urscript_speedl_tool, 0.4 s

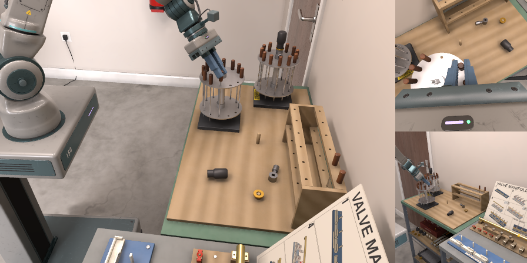R 68 468 887, 54 77 -35, -54 0 -84, 11. Camera 691, 0 61 79, 100 0 0

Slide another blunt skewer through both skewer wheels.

speedl(in_tool([-0.023, 0.001, 0.030, 0.00, 0.00, 0.00]), a=5)
rq_move(255)
